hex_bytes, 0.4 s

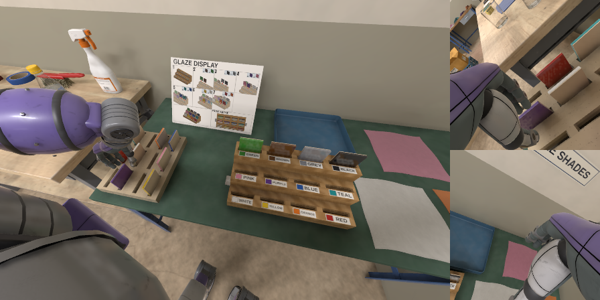R 456 2 170, 0 100 0, 47 0 88, 96, tips 15 -12 123, 21 106 124, 4 106 125, -13 107 122. L -323 409 272, -2 100 -10, 96 0 -27, 33, tips 14 -23 125, 21 -71 126, 4 -70 125, -13 -71 121. Base. Head 28 52. Camera 544, 0 79 62, 100 0 0

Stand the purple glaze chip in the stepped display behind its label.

80080080080080080000080080080080080080080080080080080080070B6219B6803832711A8A800800800800800800800800800800800800800800800800800
